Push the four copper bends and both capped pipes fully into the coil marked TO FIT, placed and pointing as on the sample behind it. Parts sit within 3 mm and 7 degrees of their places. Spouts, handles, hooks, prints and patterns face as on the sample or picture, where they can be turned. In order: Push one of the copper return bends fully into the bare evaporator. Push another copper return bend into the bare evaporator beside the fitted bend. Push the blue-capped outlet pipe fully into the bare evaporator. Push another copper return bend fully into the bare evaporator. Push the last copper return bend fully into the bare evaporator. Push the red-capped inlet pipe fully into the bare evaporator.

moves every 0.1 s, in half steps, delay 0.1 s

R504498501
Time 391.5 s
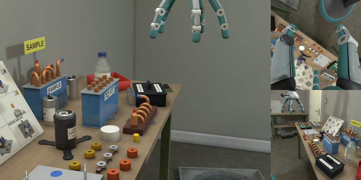C516 R533520456500600500447500415158t500410647i585472647m553573647r447573647l415472647e613401428

R509508512500506500500t500504500i496501500m498497500r502497500l504501500
R518522527500516500500t500507500i493502500m496494500r504494500l507502500
R528540548500526500500t500510500i491503500m494492500r506492500l509503500
R536552568500536500500t500510500i491503500m494492500r506492500l509503500
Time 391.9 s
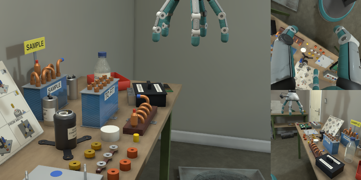C516 R536525462500600500438500421148t500418647i578474647m548567647r452567647l422474647e611402431

R541560576499542502500t500508500i490503500m494492500r506492500l510503500
R543564578499544502500t500506500i490503500m494492500r506492500l510503500
R543564576502542501500t500505500i490504500m494491500r506491500l510504500
R543562576503540499500t500506500i490504500m494491500r506491500l510504500
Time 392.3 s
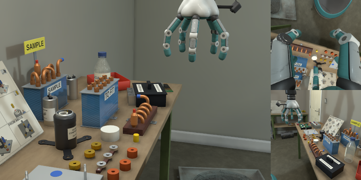C516 R544538479500600499417499444125t500427647i566478647m541556647r459556647l434478647e607406440

R537552564502534501500t500507500i490504500m494491500r506491500l510504500
R526536547502526501500t500507500i489503500m493491500r507491500l510503500
R516520527500516500500t500508500i489503500m493491500r507491500l511503500
Rt500508500i489503500m493491500r507491500l511503500
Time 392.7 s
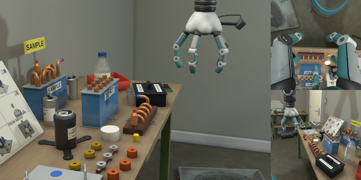C516 R549547489500600499407500462101t500436647i553483647m533545647r467545647l446483647e605410448

Rt500509500i489504500m493491500r507491500l511504500
Rt500508500i489504500m493491500r507491500l511504500
Rt500509500i489504500m493490500r507491500l511504500
Rt500510500i489504500m493490500r507490500l511503500
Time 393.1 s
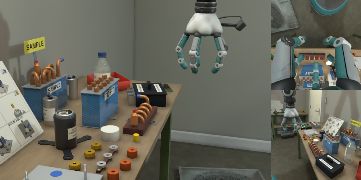C516 R549547489500600500407500463076t500447647i540487647m525535647r475535647l459487647e604410448

Rt500511500i489503500m493490500r507490500l511503500
R504498499t500511499i489503499m493491499r507490499l511504499
Rt500511499i494502499m496495499r504495499l506502499
Rt500511500i494502500m497495500r503495500l506502500
